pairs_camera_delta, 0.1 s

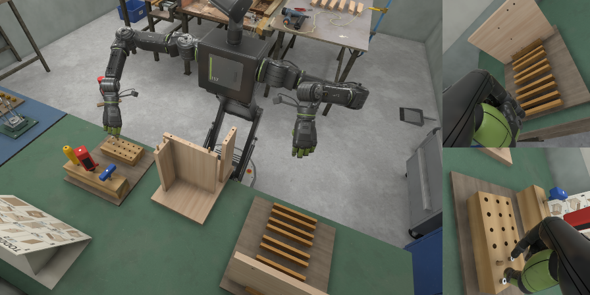R -494 -65 1158, -30 68 66, 37 73 -58, 7, tips 15 31 124, 16 63 125, 7 44 74, -10 40 66, -22 39 59. L 267 22 894, 4 65 76, 17 -75 63, 0, tips 21 -44 81, 18 -47 124, 6 -43 74, -9 -40 66, -22 -39 60. Base. Camera 1778, 6 -64 -77

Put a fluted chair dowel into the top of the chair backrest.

R: position x=+1 y=+1 z=-1 grip=+1 thumb thumb_x=+0 thumb_y=+0 thumb_z=+0 index index_x=+0 index_y=+0 index_z=+0 middle middle_x=+0 middle_y=+0 middle_z=+0 ring ring_x=+0 ring_y=+0 ring_z=+0 little little_x=+1 little_y=+0 little_z=+0 | L: thumb thumb_x=+0 thumb_y=+0 thumb_z=+0 index index_x=+0 index_y=+0 index_z=+0 middle middle_x=+1 middle_y=+0 middle_z=+0 ring ring_x=+0 ring_y=+0 ring_z=+0 little little_x=+0 little_y=+0 little_z=+0 | base forward=+0 left=+0 turn_left=+0.0
